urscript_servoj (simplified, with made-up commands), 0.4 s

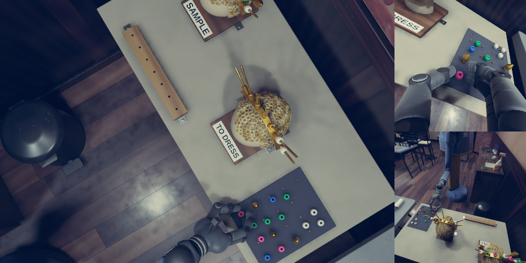R joints -6 3 51 106 3 -52 75, 465 -867 26, 41 -67 -62, -67 -68 30, 20, tips 0 -22 177, 15 21 178, -15 21 178. Torso joints 786. Base. Camera 574 -757 1520, 9 1 -100, -2 -100 -1
servoj([-0.1108, 0.0489, 0.8959, 1.8448, 0.0593, -0.9130, 1.3059])
rq_move(221)
set_thumb([0.000, -0.022, 0.177])
set_index([0.015, 0.021, 0.178])
set_middle([-0.015, 0.021, 0.178])
set_torso([0.786])
set_base([0.000, 0.000, 0.0000])

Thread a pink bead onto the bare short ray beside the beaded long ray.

servoj([-0.1111, 0.0495, 0.8952, 1.8435, 0.0615, -0.9132, 1.3046])
rq_move(238)
set_thumb([0.000, -0.017, 0.177])
set_index([0.015, 0.016, 0.178])
set_middle([-0.015, 0.017, 0.178])
set_base([0.000, 0.000, 0.0001])
